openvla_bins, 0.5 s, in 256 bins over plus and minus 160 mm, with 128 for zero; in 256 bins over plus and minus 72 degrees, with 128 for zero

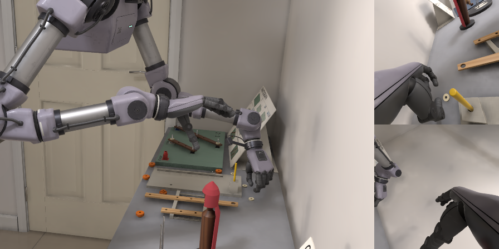R 63 13 1076, 66 71 23, 68 -70 20, 96, tips 15 -12 123, 26 105 124, 5 106 125, -16 106 122, -40 102 103. L 231 224 1443, -6 95 31, -35 -31 88, 15, tips 15 -25 108, 23 -68 110, 5 -44 74, -11 -40 66, -27 -38 60. Base. Camera 690, 6 -95 -31

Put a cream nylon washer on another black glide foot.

128 128 128 128 128 128 255 128 128 128 128 128 128 128 128 128 128 128 128 128 128 128 127 136 130 128 128 128 40 128 128 128 128 128 128 128 128 128 128 128 128 128 128 128 128 128 128
